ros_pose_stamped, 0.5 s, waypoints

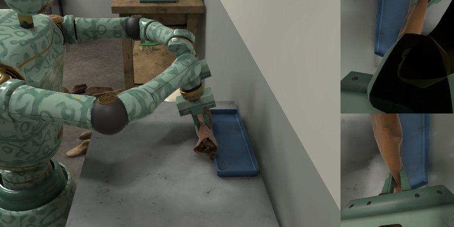R 661 -96 87, 30 0 -95, 95 5 30, 17. L 663 42 117, 36 1 -93, -93 -5 -36, 3. Base. Camera 568 -981 704, -1 84 -54, 100 2 0
right_pose: {position: {x: 0.6612, y: -0.0962, z: 0.0870}, orientation: {x: 0.682, y: 0.715, z: 0.107, w: 0.110}}
right_gripper: {position: 0.0172}
left_pose: {position: {x: 0.6627, y: 0.0418, z: 0.1172}, orientation: {x: -0.714, y: 0.676, z: -0.130, w: 0.130}}
left_gripper: {position: 0.0034}
base: {forward: 0.0000, left: 0.0000, turn_left: 0.000}

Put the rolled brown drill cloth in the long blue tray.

right_pose: {position: {x: 0.7155, y: -0.0946, z: 0.0664}, orientation: {x: 0.676, y: 0.709, z: 0.141, w: 0.141}}
right_gripper: {position: 0.0074}
left_pose: {position: {x: 0.7171, y: 0.0440, z: 0.0938}, orientation: {x: -0.704, y: 0.666, z: -0.177, w: 0.173}}
left_gripper: {position: 0.0029}
base: {forward: 0.0002, left: 0.0004, turn_left: -0.001}
